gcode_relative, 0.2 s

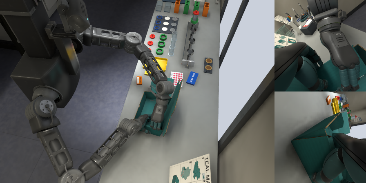R 502 -93 33, 58 -4 -81, 1 100 -5, 56, tips 15 16 125, 21 87 126, 4 86 125, -13 87 122. L 532 -94 101, 0 -2 -100, 17 98 -2, 39, tips 15 -19 124, 21 -75 126, 4 -72 124, -12 -75 121. Base. Camera 530 -656 1178, -10 58 -81, 99 13 -2

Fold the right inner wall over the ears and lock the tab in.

T1 G91 G1 X-0.6 Y1.2 Z-0.3 A0.0 B0.0 C0.0 S40.3
T1 M100 (thumb) -0.4 -4.0 0.1
T1 M100 (middle) 0.0 -2.5 -0.4
T1 M100 (ring) 0.0 -4.8 0.0
T2 G91 G1 X0.0 Y0.0 Z0.0 A0.0 B0.0 C0.0 S44.4
T2 M100 (middle) 0.0 -1.2 0.6
